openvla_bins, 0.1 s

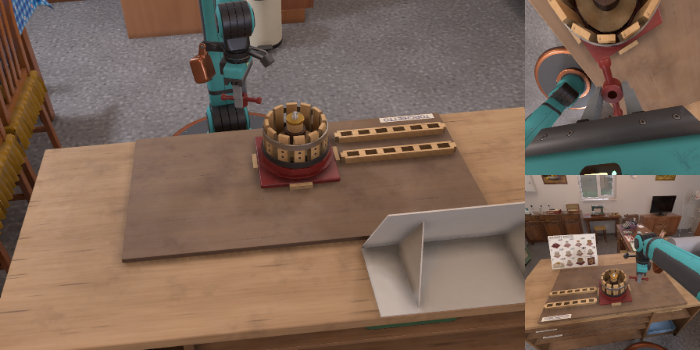R -57 -202 1535, 4 75 66, -22 65 -72, 33. Camera 1049, -4 -75 -66

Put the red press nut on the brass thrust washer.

135 129 124 127 110 112 54
